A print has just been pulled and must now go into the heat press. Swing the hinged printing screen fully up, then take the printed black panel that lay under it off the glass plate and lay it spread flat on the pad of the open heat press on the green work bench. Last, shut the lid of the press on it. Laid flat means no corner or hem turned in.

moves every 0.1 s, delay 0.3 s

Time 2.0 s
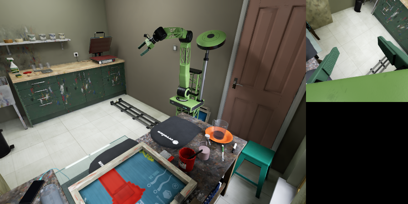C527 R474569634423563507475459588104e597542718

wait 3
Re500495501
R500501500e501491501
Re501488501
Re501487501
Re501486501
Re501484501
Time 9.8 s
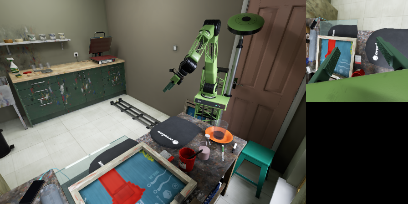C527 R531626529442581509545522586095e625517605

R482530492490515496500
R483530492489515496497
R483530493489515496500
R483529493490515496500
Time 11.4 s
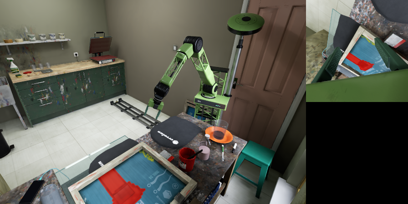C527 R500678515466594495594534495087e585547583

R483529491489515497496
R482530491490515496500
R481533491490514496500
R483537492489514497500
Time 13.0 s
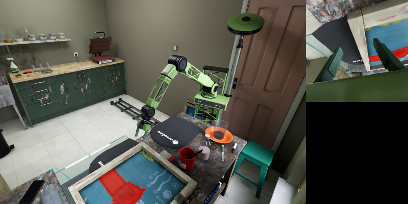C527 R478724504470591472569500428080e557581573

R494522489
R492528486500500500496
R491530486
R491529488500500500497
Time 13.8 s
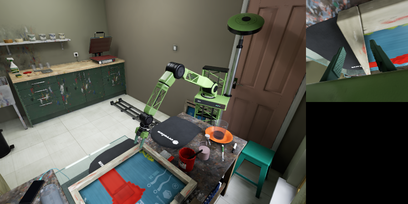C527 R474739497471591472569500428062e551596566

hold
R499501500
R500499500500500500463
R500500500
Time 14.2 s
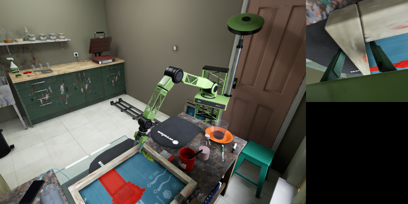C527 R472747495471591472569500428062e549604564

hold
hold
hold
hold
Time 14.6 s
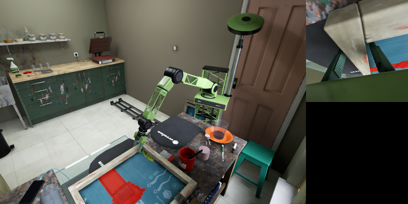C527 R471747495471592472569500428054e549604564

hold
hold
hold
hold
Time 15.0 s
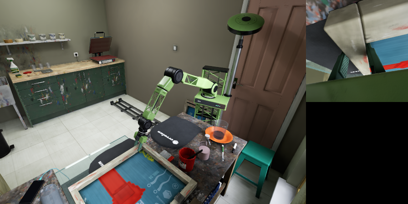C527 R471747495471591472569500428040e549604564

R500495500500500501500
R500487499501500502500
R500474499503500504500
R501464497505500506500
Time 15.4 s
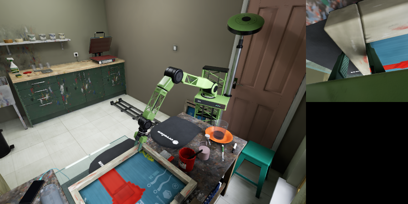C527 R471747495471592472570500428039e549604564

R503456496506500507500
R505450494507500507500
R506447492508500508500
R507447491508500508500
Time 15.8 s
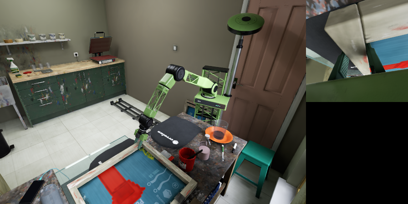C527 R472735495465591478569509428039e555594563

R509448489508500508500
R510448488508500508500
R512449486507500508500
R513449484507500508500
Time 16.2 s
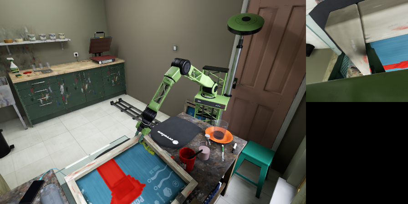C527 R474716493456589487568523430039e564584562

R515450482507500508500
R516451481507500508500
R518453480507500508500
R519454478507499508500
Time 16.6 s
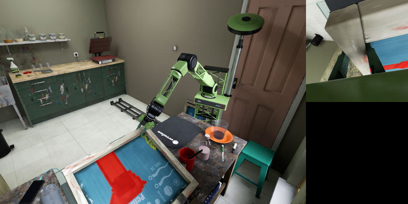C527 R479693488446584498564539434039e575574560

R520455477507499508500
R521457476507500508500
R522459474507499508500
R524460473507499508500
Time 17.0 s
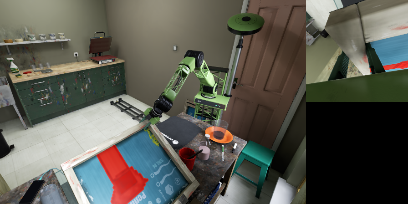C527 R487670479436576509558556440039e589568555

R525461472508499508500
R526463471507499508500
R527465470507499508500
R527467469507499508500
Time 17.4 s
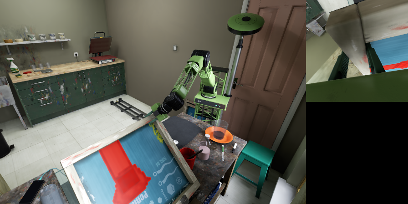C527 R496654470428568517551568447039e597567550

R528469468507499508500
R529470467507499508500
R530472466507499508500
R530475466507499508500
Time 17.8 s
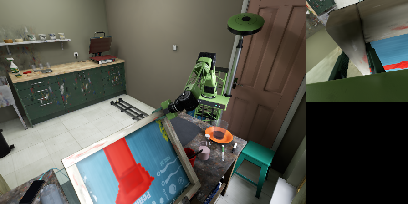C527 R509636456420554526541581457039e609573539

R528478468506499507500
R526481470506499507500
R522485474505498506500
R518489479504498505500
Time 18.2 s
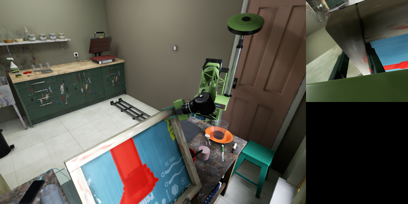C527 R521625444415543531532588466039e616581531

R512493485503499503500
R507495490502499502528
R502498495
hold
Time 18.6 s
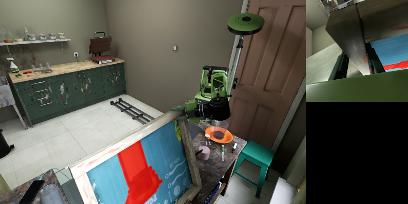C527 R533618432412532534524594475039e623594520

hold
hold
hold
hold
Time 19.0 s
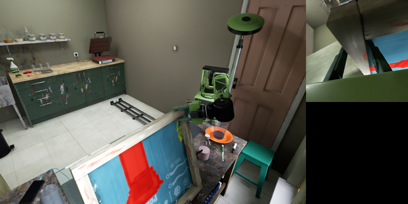C527 R534617430411531534523594476060e624595519

hold
R505498497
R511496494500500500503
R520494492
R526492493499500499500
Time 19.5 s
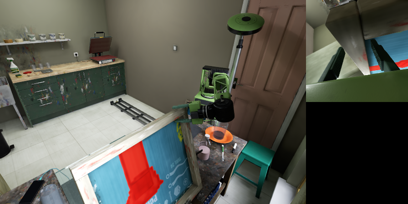C527 R534617430411530534523594476068e624595519

R531493501497500497500
R533496511495500496500
R532497522494500494497
R529501528493500493495
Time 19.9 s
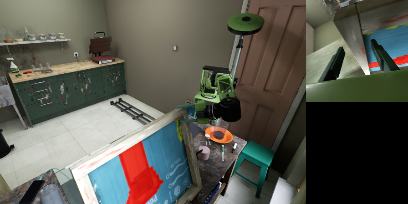C527 R541614427411531534524594476068e628596518

R525503534492500492500
R521503538491500491500
R517503539492501491500
R514503538493501491500
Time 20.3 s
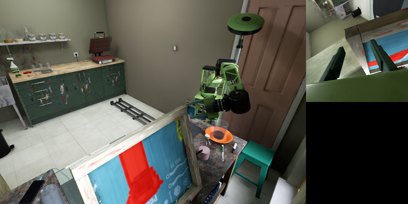C527 R556614437414542529532589467066e638569532

R511503529494500493500
R507501519496500495500
R504502508
hold
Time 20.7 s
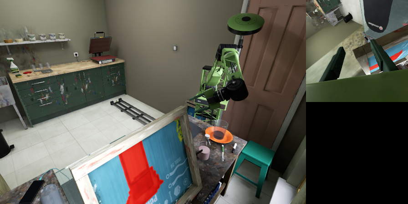C527 R563615452419554525541581458066e640553545

hold
B500499500
R500500500499500500500 B499494496
B496484490
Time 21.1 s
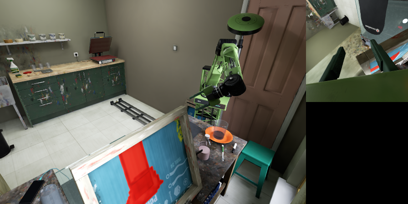C527 R565616457422558523544578455066e641548551

B493471482
B490460475
B489451470
B489445466
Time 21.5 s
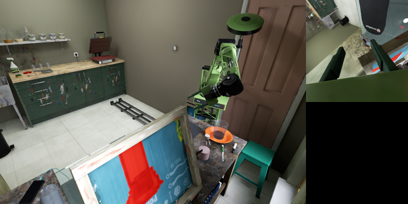C527 R560616460422558523543577454066e637547554

B489442464
B491441464
B494444465
B496449468
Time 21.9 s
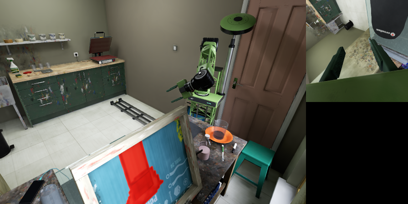C527 R527616486424558530539577450066e612547572

B497458474
B498468480
B499480487
B500492495
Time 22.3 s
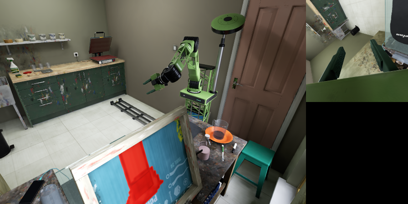C527 R487616520428558538534577446066e581547596

hold
hold
hold
hold
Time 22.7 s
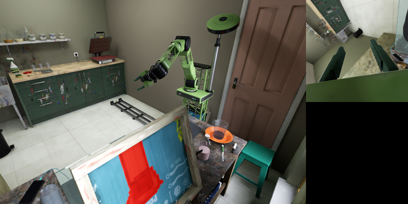C527 R472616534430558541532577445066e569547606

hold
hold
R500508497498502500500
R501517494496505501500
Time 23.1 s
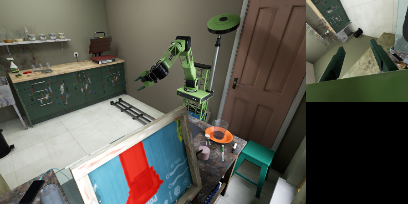C527 R473616533429558541532577445066e570547605

R501531488494508501500
R502541484492511502500
R502549481490513502500
R502552481489514502500
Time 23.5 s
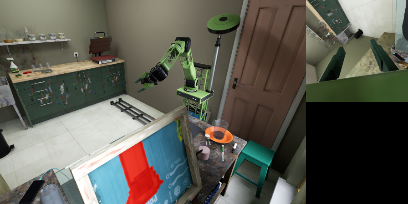C527 R474621531431559542528575440066e569549604

R502551481489515502500
R502552480489514502500
R502552480489514502500
R503551481488514502500
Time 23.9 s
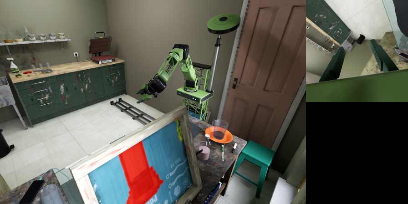C527 R475642523438564546512565425066e565562593

R502552480488514502500
R502552480489514502500
R502552479489514502500
R503552479489514502500
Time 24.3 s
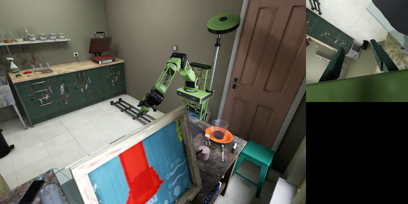C527 R476665515446570547493551415066e560578582

R503551479489514502500
R502552479489514502500
R501551481488514502500
R501550484488513502500
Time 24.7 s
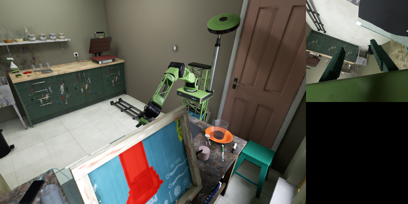C527 R477687505454576546472537411066e555595573

R499548488489513502500
R498545491490512501500
R498533495493509501500
R499520498495506501500
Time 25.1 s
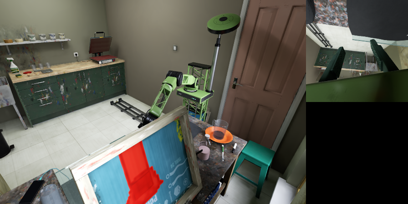C527 R477709498461582541453520414066e552612567

R500509498
hold
hold
hold
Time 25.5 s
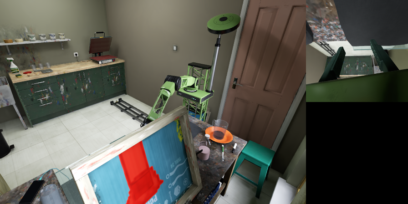C527 R477722496464585538442512420066e549622565

R499506502498502500500
R497514503497505501500
R495523505495509501500
R494532506493511501500
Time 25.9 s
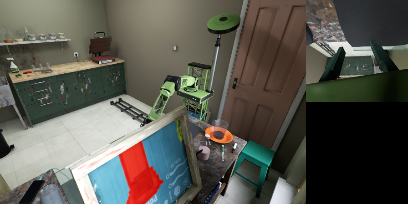C527 R477723495464585538442511420066e549622565

R493534508493510501500
R493532507494508501500
R495528505497505501500
R496524504
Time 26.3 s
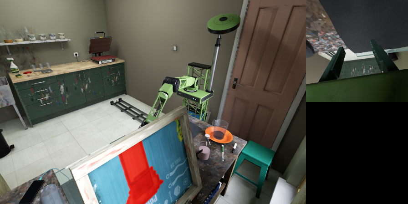C527 R474734498468588535431504428066e545625566

R498518502
R499513501
R500509500
R500507500499500500482
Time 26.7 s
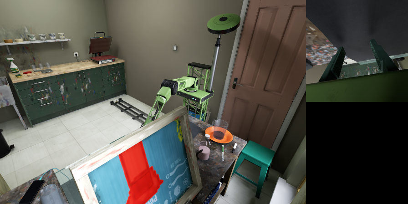C527 R472746500469589534427500432066e542631566

R500507501
R499508502500500499490
R498509502500500500490
R498509502500500500490
